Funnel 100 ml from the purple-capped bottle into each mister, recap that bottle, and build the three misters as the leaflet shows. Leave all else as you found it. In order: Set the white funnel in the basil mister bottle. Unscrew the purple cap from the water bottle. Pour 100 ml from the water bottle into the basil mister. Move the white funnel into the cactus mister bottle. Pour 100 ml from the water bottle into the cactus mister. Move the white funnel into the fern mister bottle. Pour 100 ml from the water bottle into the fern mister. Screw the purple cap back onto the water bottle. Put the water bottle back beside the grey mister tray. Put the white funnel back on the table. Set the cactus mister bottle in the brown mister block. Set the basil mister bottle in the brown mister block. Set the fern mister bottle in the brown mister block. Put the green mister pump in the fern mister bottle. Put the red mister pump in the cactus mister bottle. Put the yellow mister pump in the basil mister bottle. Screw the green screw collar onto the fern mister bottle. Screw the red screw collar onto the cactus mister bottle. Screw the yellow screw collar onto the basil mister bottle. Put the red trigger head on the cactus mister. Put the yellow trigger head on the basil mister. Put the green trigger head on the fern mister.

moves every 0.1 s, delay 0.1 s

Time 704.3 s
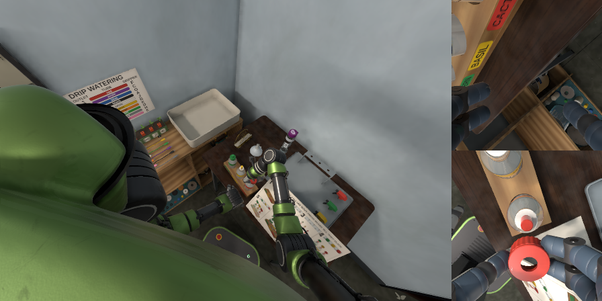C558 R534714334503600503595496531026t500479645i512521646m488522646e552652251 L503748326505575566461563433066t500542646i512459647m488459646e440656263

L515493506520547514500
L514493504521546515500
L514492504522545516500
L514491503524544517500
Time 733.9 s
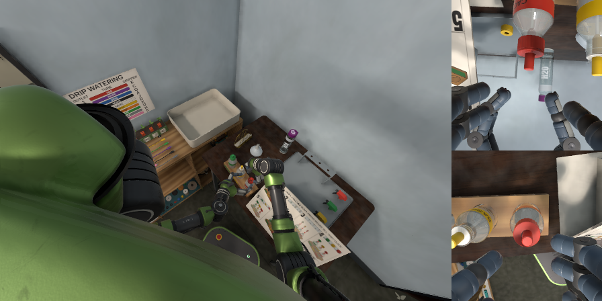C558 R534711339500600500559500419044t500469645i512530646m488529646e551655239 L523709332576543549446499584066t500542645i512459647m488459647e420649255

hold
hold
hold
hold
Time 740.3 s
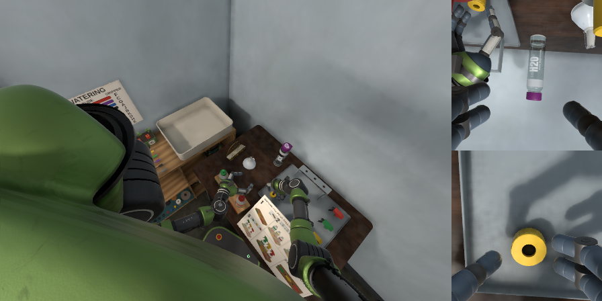C558 R571754328500600499575500434046t500468645i512531646m488531646e562653247 L523709332576542549446500584066t500542645i512459647m488459647e420648255

R500510499
hold
hold
Rt500504500i500496500m500497500
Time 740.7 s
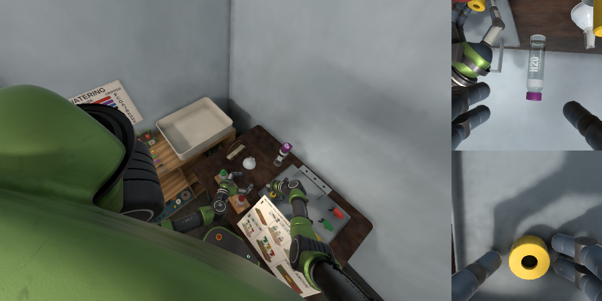C558 R571757328500600500575500434046t500468645i512531646m488531646e562652249 L523709332576542549446500584066t500542645i512459647m488459647e420648255

R499500499t500505500m500496500
Rt500505500i500496500
Rt500505500i500496500m500496500
Rt500505500i500496500m500496500
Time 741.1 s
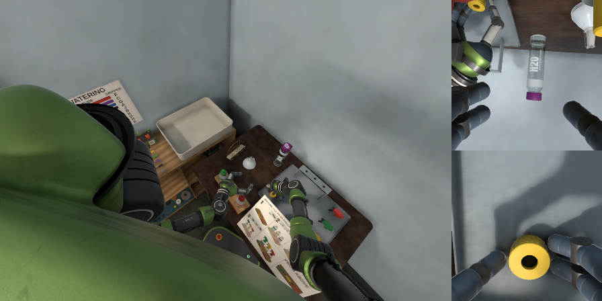C558 R571757328500600500575500434036t500474645i512526646m488527646e562652249 L523709332576542549446500584066t500542645i512459647m488459647e420648255

R500499499t500505500i500496500m500496500
Rt500505500i500496500m500496500
Rt500499500i500499500m500496500
Rt500505498i500496499
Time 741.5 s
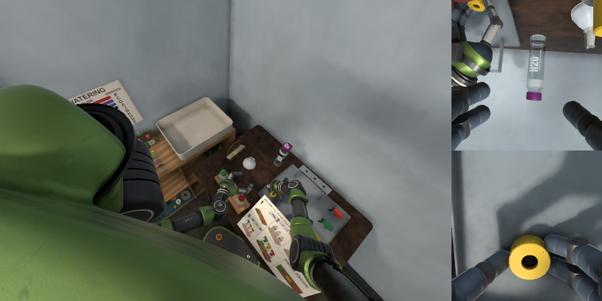C558 R571757328500600500575500434030t500477646i512524647m488524646e562652249 L523709332576542549446500584066t500542645i512459647m488459647e420648255

Rt500516494i500489497m500490497
Rt500526489i500481494m500483494
Rt500526488i500479493m500480493
R500498499i500478492m500479492
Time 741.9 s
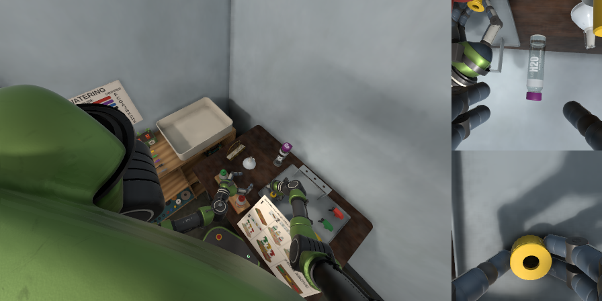C558 R571757328500600500575500434026t500480644i512523646m488524646e562652249 L523709332576542549446500584066t500542645i512459647m488459647e420648255

R500492499
R500485499m500478492
R500480499
R500478499
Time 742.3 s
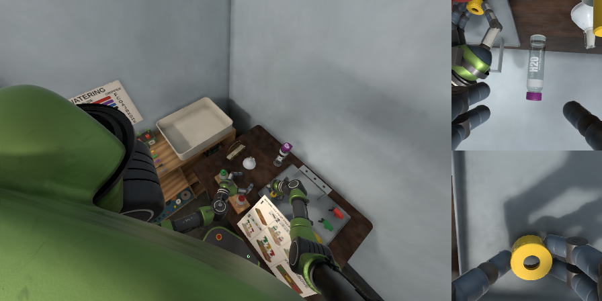C558 R571753328500600500575500434026t500481644i512523646m488524646e562653246 L523709332576542549446500584066t500542645i512459647m488459647e420648255

R500483499
hold
hold
hold
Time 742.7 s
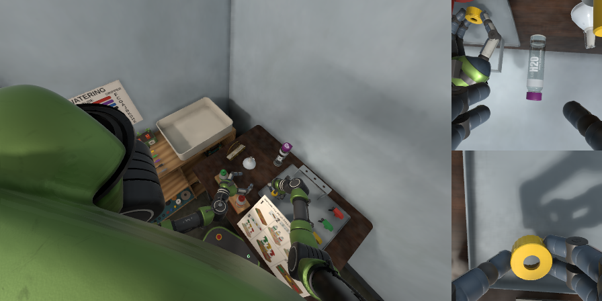C558 R571749328500600500575500433026t500481644i512523646m488524646e561654244 L523709332576542549446500584066t500542645i512459647m488459647e420648255

hold
hold
hold
hold
